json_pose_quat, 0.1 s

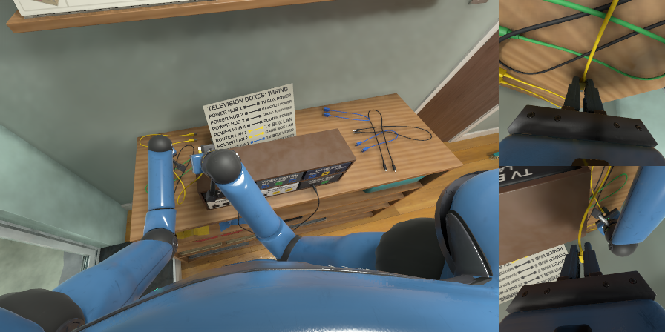R 470 74 239, 62 31 -72, -19 95 24, 13. L 632 273 28, 35 27 -90, -62 79 0, 13. Base. Camera 99 -11 767, 52 -9 -85, -17 -99 0
{"right": {"position": [0.470, 0.074, 0.239], "rotation": [0.344, -0.049, 0.926, 0.150], "gripper": 0.013}, "left": {"position": [0.632, 0.273, 0.028], "rotation": [0.214, -0.317, 0.921, 0.074], "gripper": 0.013}, "base": [0.000, 0.000, 0.000]}

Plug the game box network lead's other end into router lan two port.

{"right": {"position": [0.469, 0.074, 0.261], "rotation": [0.343, -0.049, 0.926, 0.150], "gripper": 0.000}, "left": {"position": [0.631, 0.273, 0.051], "rotation": [0.214, -0.317, 0.921, 0.073], "gripper": 0.000}}
